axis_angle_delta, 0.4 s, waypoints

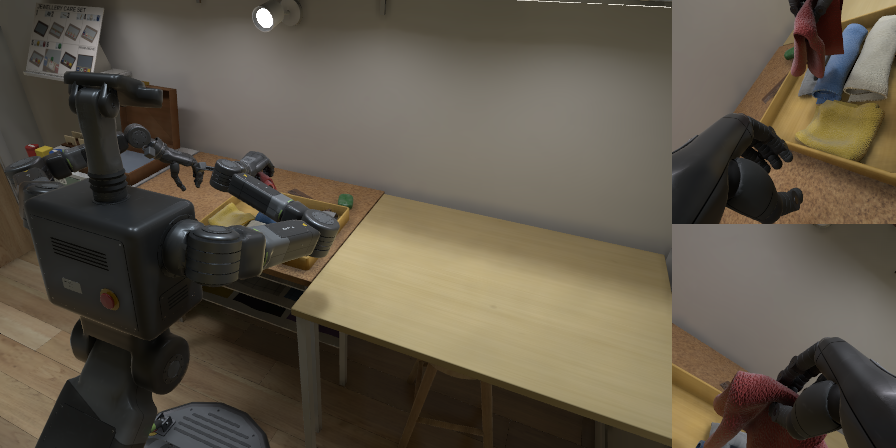R 590 31 953, 59 6 -81, 81 1 59, 8, tips 15 35 124, 21 59 126, 4 58 126, -13 53 122, -27 53 109. L 537 271 894, 3 -10 -99, -75 65 -9, 30, tips 15 -25 125, 21 -69 126, 4 -69 126, -12 -70 122, -27 -72 110. Base. Camera -502 -722 1602, 77 35 -54, 41 -91 -1

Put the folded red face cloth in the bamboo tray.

right position: 0.0 0.0 0.0; rotation: 0.78 -0.18 -0.60 0.1; gripper: 0.0; thumb: 0.1 1.4 -0.5; index: -0.1 -1.0 -0.3; middle: 0.0 -0.5 -0.2; ring: 0.1 -0.2 -0.1; little: 0.0 0.0 0.0
left position: 0.0 0.0 0.0; rotation: 0.48 -0.35 -0.81 0.1; gripper: 3.0; thumb: 0.0 0.0 0.0; middle: 0.0 0.0 0.0; ring: 0.0 0.0 0.0; little: 0.0 -0.1 0.0
base: 4.7 7.0 0.2
